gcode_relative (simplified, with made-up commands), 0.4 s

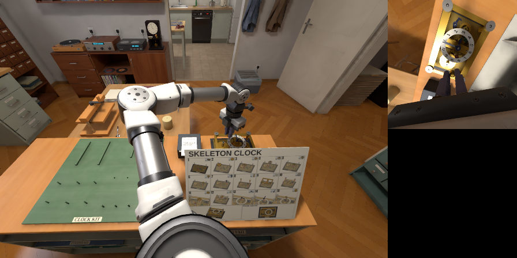R 730 -183 142, 0 0 -100, -83 -56 0, 13. Base. Camera 251 -2 663, 70 -2 -71, -3 -100 0

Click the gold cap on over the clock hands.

G91 G1 X4.6 Y-45.3 Z-11.5 A-0.3 B-0.3 C-0.5 S0.0
